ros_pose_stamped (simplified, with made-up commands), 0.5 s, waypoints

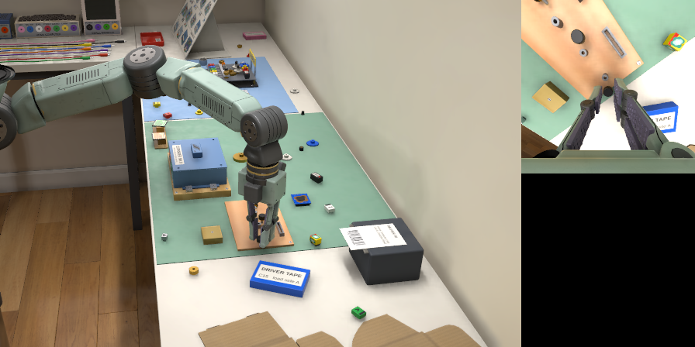R 777 -293 819, -1 0 -100, 76 -65 0, 19. Base. Camera 542 -1400 1578, 18 86 -48, 98 -19 2
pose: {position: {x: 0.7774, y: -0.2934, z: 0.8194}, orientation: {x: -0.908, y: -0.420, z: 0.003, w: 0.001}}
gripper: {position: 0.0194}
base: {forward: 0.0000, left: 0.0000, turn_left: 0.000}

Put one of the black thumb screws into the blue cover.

pose: {position: {x: 0.7775, y: -0.2907, z: 0.8375}, orientation: {x: -0.904, y: -0.427, z: 0.002, w: 0.001}}
gripper: {position: 0.0100}
base: {forward: 0.0000, left: -0.0001, turn_left: 0.000}
